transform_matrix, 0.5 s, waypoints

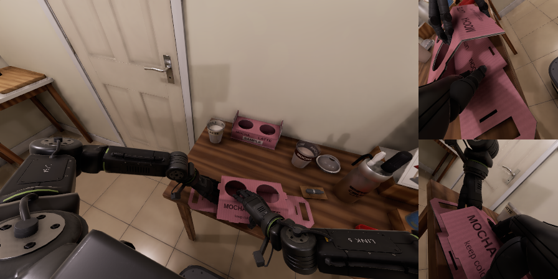R 356 4 62, 21 25 -94, 63 70 33, 81, tips 16 -8 103, 18 91 104, 3 90 105, -11 90 102, -23 87 86. L 371 160 2, -5 13 -99, -35 93 14, 25, tips 47 -87 62, 22 -120 81, 3 -130 84, -15 -122 82, -34 -104 71. Base. Head 22 45. Camera 126 31 599, 65 27 -71, 38 -93 0
right matrix: -0.745 0.632 0.213 0.356 0.667 0.703 0.248 0.004 0.007 0.327 -0.945 0.062; gripper: 0.081; thumb: 0.016 -0.008 0.103; index: 0.018 0.091 0.104; middle: 0.003 0.090 0.105; ring: -0.011 0.090 0.102; little: -0.023 0.087 0.086
left matrix: -0.934 -0.354 -0.045 0.371 -0.357 0.925 0.128 0.160 -0.003 0.136 -0.991 0.002; gripper: 0.025; thumb: 0.047 -0.087 0.062; index: 0.022 -0.120 0.081; middle: 0.003 -0.130 0.084; ring: -0.015 -0.122 0.082; little: -0.034 -0.104 0.071
base: 0.000 0.000 0.000
head: 0.388 0.792

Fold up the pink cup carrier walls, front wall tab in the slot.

right matrix: -0.835 0.511 0.203 0.358 0.548 0.802 0.236 -0.006 -0.042 0.309 -0.950 0.057; gripper: 0.072; thumb: 0.010 -0.006 0.103; index: 0.018 0.080 0.107; little: -0.024 0.088 0.085
left matrix: -0.931 -0.358 -0.067 0.371 -0.364 0.917 0.164 0.163 0.003 0.177 -0.984 -0.003; gripper: 0.011; thumb: 0.046 -0.088 0.063; index: 0.022 -0.119 0.082; middle: 0.000 -0.115 0.098; little: -0.034 -0.103 0.071
